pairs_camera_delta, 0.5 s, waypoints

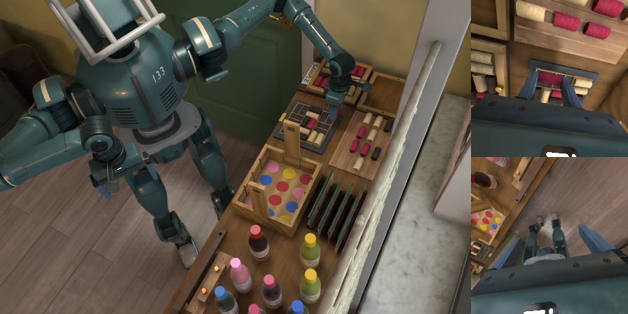R -257 68 1051, 13 55 82, -90 42 -13, 110. L 339 -154 1441, 10 58 81, -49 74 -47, 44. Base. Camera 1221, -13 -55 -82

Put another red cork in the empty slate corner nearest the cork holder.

R: position x=+0 y=+0 z=+0 | L: position x=-11 y=-1 z=+17 rotation rx=-1.1 ry=-0.6 rz=+0.6 grip=-6 | base forward=+0 left=+0 turn_left=+0.0
